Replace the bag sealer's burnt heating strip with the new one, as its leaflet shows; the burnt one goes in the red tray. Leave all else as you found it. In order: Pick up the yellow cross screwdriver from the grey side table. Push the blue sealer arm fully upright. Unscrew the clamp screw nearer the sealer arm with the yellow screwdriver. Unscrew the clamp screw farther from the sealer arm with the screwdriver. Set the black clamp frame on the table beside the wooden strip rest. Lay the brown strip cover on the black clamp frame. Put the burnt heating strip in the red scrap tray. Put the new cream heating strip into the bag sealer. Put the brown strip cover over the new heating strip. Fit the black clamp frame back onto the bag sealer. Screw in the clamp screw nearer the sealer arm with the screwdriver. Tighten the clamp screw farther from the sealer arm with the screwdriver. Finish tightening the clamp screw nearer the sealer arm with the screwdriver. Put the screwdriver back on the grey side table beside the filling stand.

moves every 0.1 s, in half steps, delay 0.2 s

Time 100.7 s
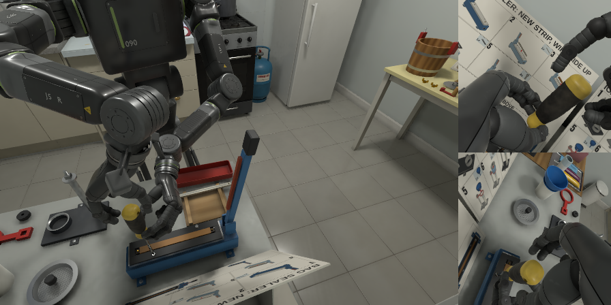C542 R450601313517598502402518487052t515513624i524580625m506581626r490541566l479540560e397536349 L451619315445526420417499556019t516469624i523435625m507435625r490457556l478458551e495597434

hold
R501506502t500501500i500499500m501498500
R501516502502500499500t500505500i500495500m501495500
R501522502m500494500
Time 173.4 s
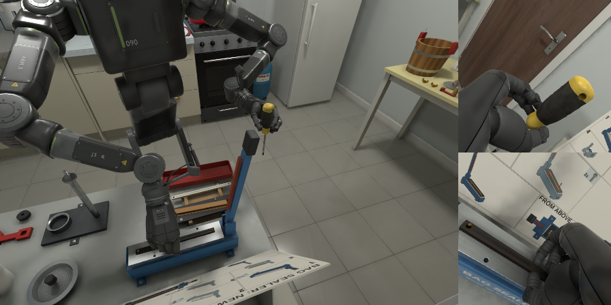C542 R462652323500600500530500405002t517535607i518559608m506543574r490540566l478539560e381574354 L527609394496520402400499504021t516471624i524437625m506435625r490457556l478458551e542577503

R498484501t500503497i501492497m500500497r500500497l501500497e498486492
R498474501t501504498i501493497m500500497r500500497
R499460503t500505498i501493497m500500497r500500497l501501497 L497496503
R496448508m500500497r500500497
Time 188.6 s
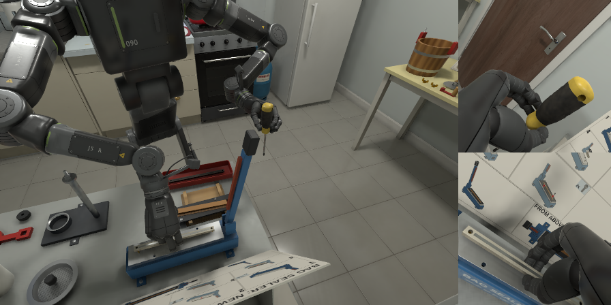C542 R463646323500600499531499405008t515535624i523558625m507558625r490542556l478541551e380571352 L527609394496520402400499504020t514471624i524437625m506435625r490457556l478458551e542577503

R498502501
hold
R498502501
hold
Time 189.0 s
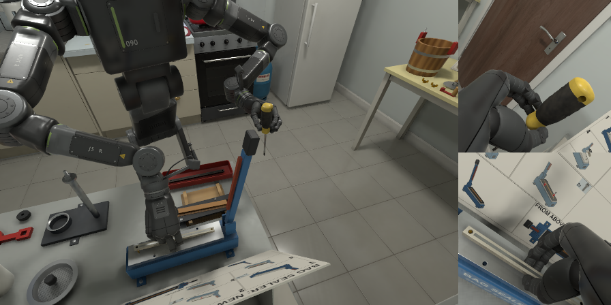C542 R463647323500600499531499405008t515535624i523558625m507557625r490542556l478541551e380571352 L527609394496520402400499504020t514471624i524437625m506435625r490457556l478458551e542577503

hold
Rt501508498i500496499m499496499r500501500
R496500501501500497500t500503500i500499500m500499500
Rt500499500i500501500m500501500r500499500
R498498501500500500500t500499500r500499500
R498496501t500498500i500502500m500502500
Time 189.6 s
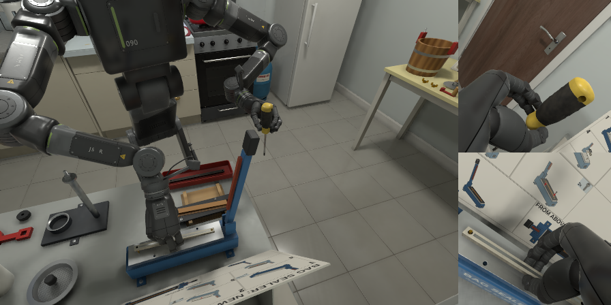C542 R463647323501600499531499405009t516534624i524559626m507558626r490542556l478541551e380571352 L527609394496520402400499504020t514471624i524437625m506435625r490457556l478458551e542577503

R498492501t500497500i500502500m500502500
R498484501t500494500i500506500m500507500r500500501l500499501
R499474504r500498503l501498503
R506466525500502500500r500499506l500499505e502484493
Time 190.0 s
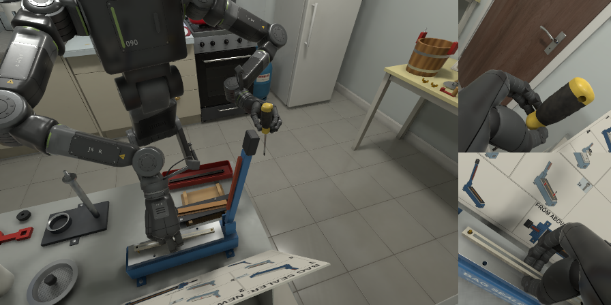C542 R463646323500600499531499405016t516531624i524562625m507562625r490542556l478541551e380571352 L527609394496520402400499504020t514471624i524437625m506435625r490457556l478458551e542577503

R514462552500504500500l500499504e513488496
R527472586500508500500i500501500r500500503e528500502
R534488607500510500500r500500502l500500502
R538500620500510500500r500500502l501500502
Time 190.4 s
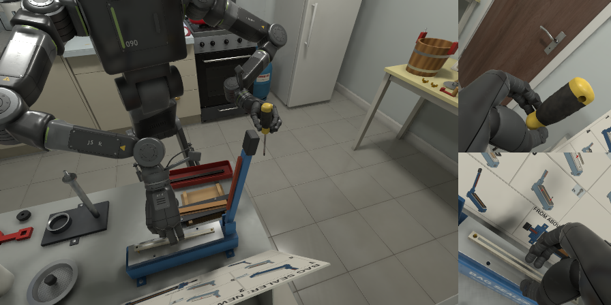C542 R465640332500600499528499404023t515528624i524566625m507566625r490540562l478539556e382569351 L527609394496520402400500504020t514471624i524437625m506435625r490457556l478458551e542577503

R536504613502510499500r500500502
R526520584r500500502l501500502
R515534548500504500500r500500502l500500502e533524519 Lt503483495i498507498m500508497
R504534520
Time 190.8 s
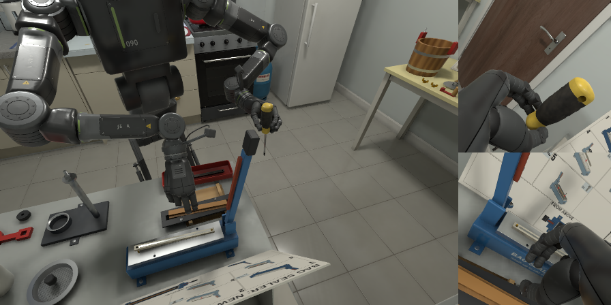C542 R472641354501600500522500403024t515527624i524566625m507566625r490540565l479539558e392576356 L527609394496520402400499504020t514471624i524437625m506435625r490457556l478458551e542577503

R500522506
R496512501
hold
hold
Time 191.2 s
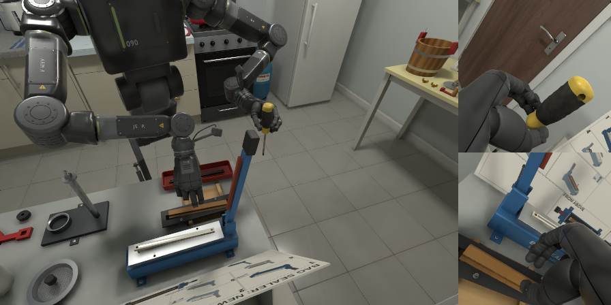C542 R473647357500600499521499402024t515527624i524566625m507566625r490540566l479539559e394578358 L527609394496520402400499504020t515471624i523437625m506435625r490457556l478458551e542577503

hold
R497516499t500502500i500498500m500498500
R497536497500498500500t500507499i499496499m499496499r500500498l500500499
R496548499t500502500i500499500m500499500r499500500l501500500
R496546499t499499500r500500501
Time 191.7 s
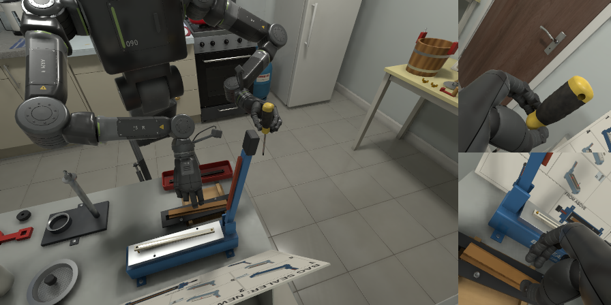C542 R473649357500600499522499402022t516528624i524565625m507565625r490540566l479539559e394580359 L527609394496520402400499504020t515471624i523437625m506435625r490457556l478458551e542577503

R498536501r500500501l500500501
R497524499e506506505
R498512501
hold
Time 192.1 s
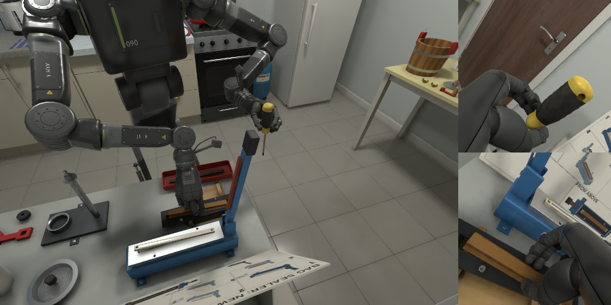C542 R473658356500600499522499403021t515529624i524565625m507564625r490540566l479539560e395583361 L527609394496520402400499504020t515471624i523437625m506435625r490457556l478458551e542577503

hold
R496502501502500499500t500503500i500497500m500499501
Rt500505500i500495500m500497501
R496500501i500495500 Lt501483495i500507498
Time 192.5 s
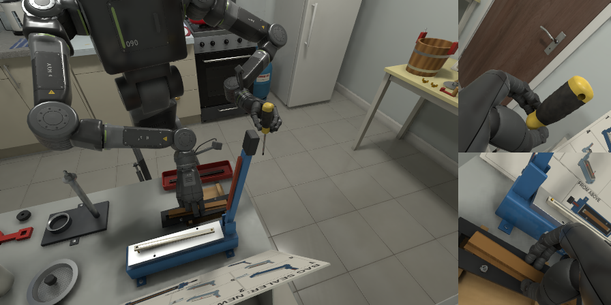C542 R473658356500600499522499403020t515529624i524564626m507563624r490540566l478539560e395583361 L527609394496520402400500504020t515471624i523437625m506435625r490457556l478458551e542577503

Rt500499500i500494500m500496501
Rt500501500i500499500m500501501
Rt501506499i499498499m499500500l501500499
Rt501512497i499498498m500500499r500500497l501500497
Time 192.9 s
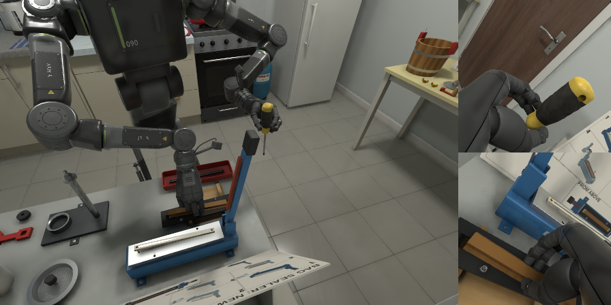C542 R473658356500600499522499403015t515530625i524560626m506560625r490540566l478539560e395583361 L527609394496520402400499504020t515471624i523437625m506435625r490457556l478458551e542577503

Rt502514496i499495498m500497499
R496498501t501512496r500500497l501500497
R496494499i499493498m500496499r500500497l501500497
R497486499r500500497
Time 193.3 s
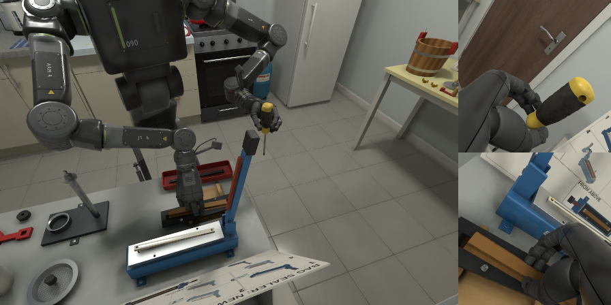C542 R473658356500600499522499403013t515533624i524561625m506561625r490540563l479539557e395583361 L527609394496520402400499504020t515471624i523437625m506435625r490457556l478458551e542577503

R497476499t501510497m499495498r500500497l500500498
R496454499r500500497l500500498
R489438493
R466436473500496500500r500501498l500501498e459458469
